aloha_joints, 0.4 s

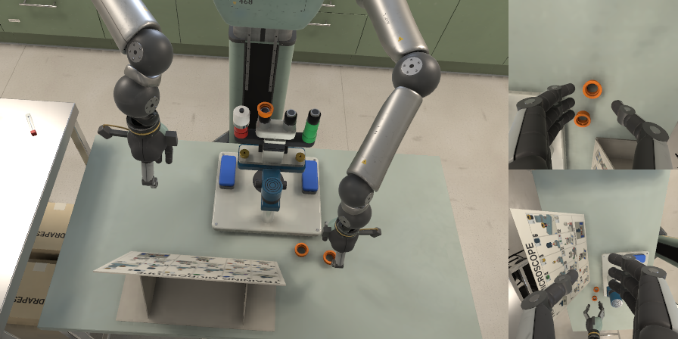R joints 129 25 -133 86 -68 35 -35, 603 -227 388, 1 -1 -100, -100 0 -1, 45, tips 0 -32 145, 23 31 146, 0 31 146, -23 31 147. L joints 87 20 -124 59 -58 15 -46, 636 227 76, -1 1 -100, 100 0 -1, 55, tips 0 37 145, 23 -36 147, 0 -36 147, -23 -36 147. Torso joints 789. Base. Camera 1100 -31 1182, -54 2 -84, -4 100 5
[1.512, 0.341, -2.171, 1.027, -1.004, 0.255, -0.799, 0.44, 0.000, 0.037, 0.145, 0.023, -0.036, 0.147, 0.000, -0.036, 0.147, -0.023, -0.036, 0.147, 2.249, 0.439, -2.315, 1.505, -1.194, 0.614, -0.610, 0.36, 0.000, -0.032, 0.145, 0.023, 0.031, 0.146, 0.000, 0.031, 0.146, -0.023, 0.031, 0.147, 0.789, 0.000, 0.000, 0.000]

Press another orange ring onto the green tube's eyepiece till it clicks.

[1.483, 0.330, -2.176, 0.999, -0.981, 0.247, -0.804, 0.44, 0.000, 0.037, 0.145, 0.023, -0.035, 0.147, 0.000, -0.035, 0.147, -0.023, -0.036, 0.147, 2.248, 0.439, -2.316, 1.504, -1.193, 0.614, -0.611, 0.36, 0.000, -0.032, 0.145, 0.023, 0.030, 0.147, 0.000, 0.032, 0.146, -0.023, 0.031, 0.147, 0.789, 0.000, 0.000, 0.000]
